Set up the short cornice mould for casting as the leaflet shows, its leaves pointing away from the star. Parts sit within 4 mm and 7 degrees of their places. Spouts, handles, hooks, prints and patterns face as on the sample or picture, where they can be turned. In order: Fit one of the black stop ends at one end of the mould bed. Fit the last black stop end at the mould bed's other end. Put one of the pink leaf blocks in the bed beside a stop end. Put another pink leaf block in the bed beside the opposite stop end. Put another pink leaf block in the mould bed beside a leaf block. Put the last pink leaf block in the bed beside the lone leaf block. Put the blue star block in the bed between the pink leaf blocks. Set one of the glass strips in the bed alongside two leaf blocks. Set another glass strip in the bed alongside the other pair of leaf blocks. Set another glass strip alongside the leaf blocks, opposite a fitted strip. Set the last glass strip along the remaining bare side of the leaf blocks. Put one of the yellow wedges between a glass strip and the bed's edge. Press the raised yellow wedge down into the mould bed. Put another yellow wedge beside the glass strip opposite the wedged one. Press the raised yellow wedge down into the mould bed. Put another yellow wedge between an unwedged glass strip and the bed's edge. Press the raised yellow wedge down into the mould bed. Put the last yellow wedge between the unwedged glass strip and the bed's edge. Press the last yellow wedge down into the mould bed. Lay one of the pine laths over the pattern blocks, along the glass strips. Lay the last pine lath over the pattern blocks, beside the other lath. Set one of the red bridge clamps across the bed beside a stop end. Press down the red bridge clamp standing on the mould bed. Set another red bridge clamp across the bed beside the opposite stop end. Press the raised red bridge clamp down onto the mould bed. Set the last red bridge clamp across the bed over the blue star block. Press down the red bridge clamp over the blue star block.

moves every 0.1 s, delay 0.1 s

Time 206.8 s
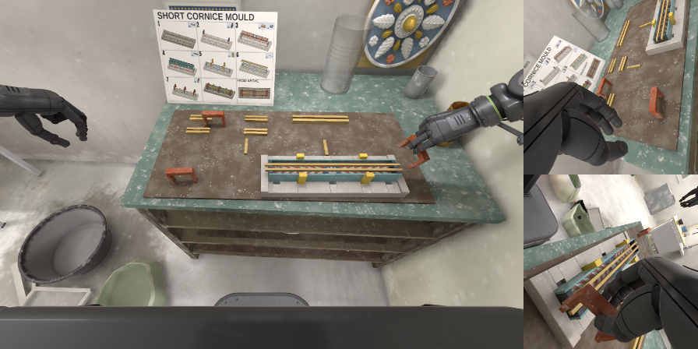C556 R599603338495597524402500480013t513526604i520552605m506551605r492534548l482534543e626547262 L412576321500600500429500430015t512475605i520447606m505447605r491466555l482467550e371552239 E500556

R480500499484513498500r499501499l500501500e493491514
R483503499486512499500
R486506499489510500500
R491505499
hold
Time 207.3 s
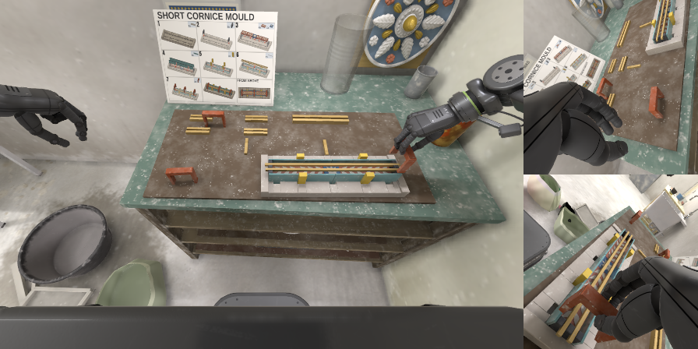C556 R591604337500600503400500498013t513526604i520552605m506551605r491535547l482535543e623544268 L412576321500600500429500430015t512475605i520447606m505447605r491466555l482467550e371552239 E500556

hold
R500500499500500500500
hold
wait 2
R500502498502498501500
R500505497503496502500
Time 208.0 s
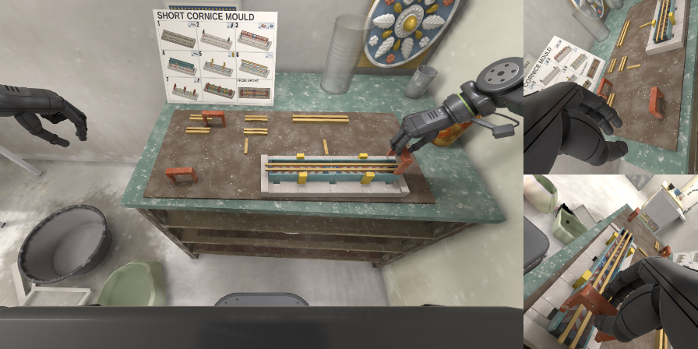C556 R590605337500600500400500501013t513526604i520552605m506551605r491535547l482535543e623544268 L412576321500600500429500430015t512475605i520447606m505447605r491466555l482467550e371552239 E500556

R501506497t500517494m499490495r500501500
R501505498
hold
hold
hold
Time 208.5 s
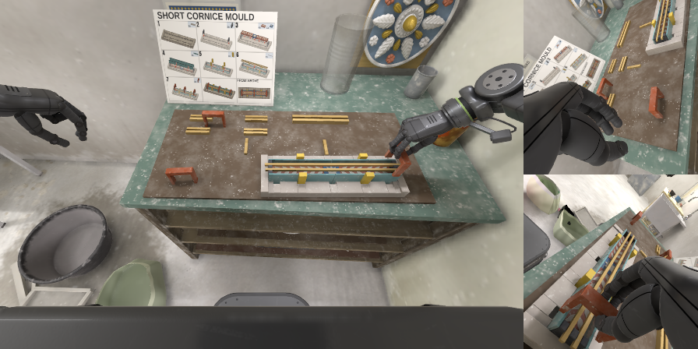C556 R590607336498600503400498497013t512526604i520552605m505551605r491536547l482535543e623545268 L412576321500600500429500430015t512475605i520447606m505447605r491466555l482467550e371552239 E500556

R499500499
R499502499500500499500
R499506499
R500509498
R500512498
R500513499
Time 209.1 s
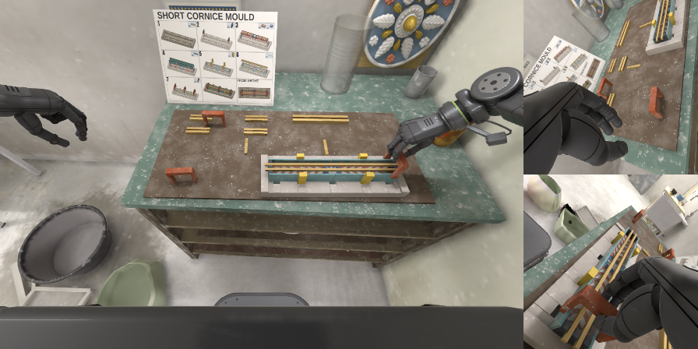C556 R590610336499600502400499497013t512526604i520552605m505551605r491536547l482535543e623546268 L412576321500600500429500430015t512475605i520447606m505447605r491466555l482467550e371552239 E500556

R500513499
R500512499
R500508499
R500504499500500500500
hold
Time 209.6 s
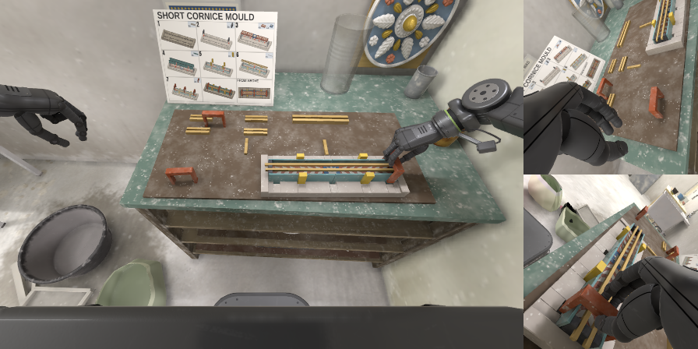C556 R590615336499600502400499497013t512526604i520552605m505551605r491536547l482535543e623547269 L412576321500600500429500430015t512475605i520447606m505447605r491466555l482467550e371552239 E500556

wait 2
R500501500
R500504500500501501500
R500507500
R500509499
R500507499
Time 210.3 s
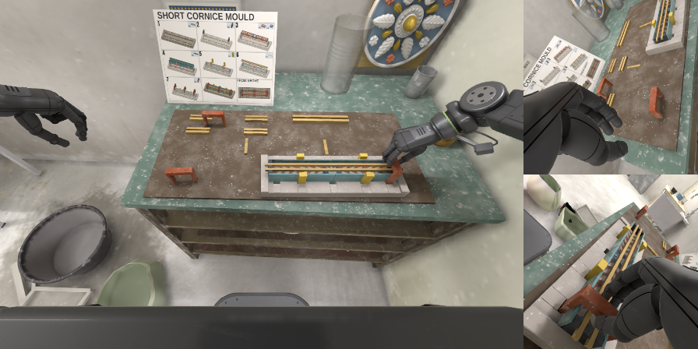C556 R590616336498600502400498498013t512526604i520551605m505551605r491536547l482535543e622548270 L412576321500600500429500430015t512475605i520447606m505447605r491466555l482467550e371552239 E500556

hold
hold
hold
R501504499t500509498i500496499m500495498
Rt500501500i500500501m500499500
R501504499t500499500i500501500m500501500
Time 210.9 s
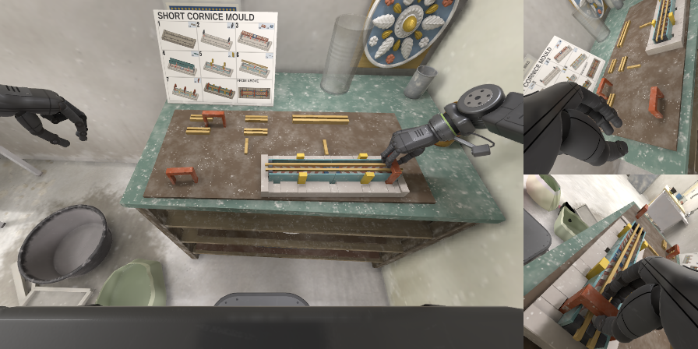C556 R590618337498600502400498498013t512526604i520551605m505551605r491536547l482535543e622549271 L412576321500600500429500430015t512475605i520447606m505447605r491466555l482467550e372552239 E500556

Rt500499500i500502500m500502500
Rt500498499i500502499m500502499
R500498499t500498500i500503500m500503500
R500492499t500495500i500506500m500507500r500500501l500498502
R500486499r500498505l500499502
